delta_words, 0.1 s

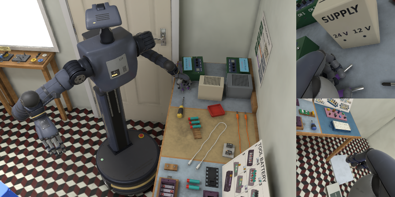R -464 926 738, 0 100 0, 59 0 -81, 96, tips 15 -12 123, 21 106 124, 4 106 125, -13 107 122, -28 104 102. L 161 1283 1451, -2 99 -13, -96 -5 -27, 11, tips 17 -28 106, 18 -66 108, 6 -43 74, -10 -40 66, -21 -39 59. Base. Camera 1311, -5 68 73, 100 7 0

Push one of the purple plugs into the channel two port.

R right 0 L left 6 down 4 near 6 tipaway 3 cw 8 tipleft 1 close 1t500500500i499500500m500500500r500500500l500500500
